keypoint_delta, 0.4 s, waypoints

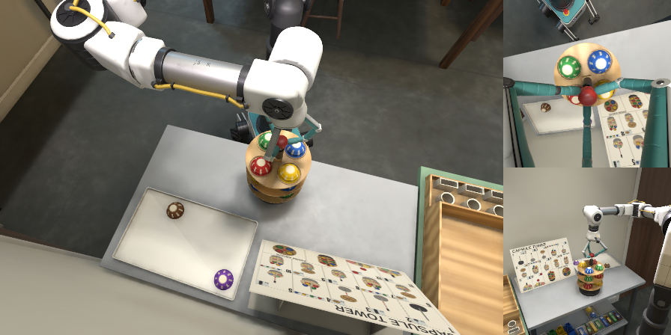R 64 629 342, 0 100 0, 54 0 -84, 26, tips 0 -18 166, 17 11 166, -17 10 167. Base. Camera 879, -1 91 41, 100 1 0

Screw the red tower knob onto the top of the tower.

R500506501507501489491501513t500507497i488495494m511493494 B500500500
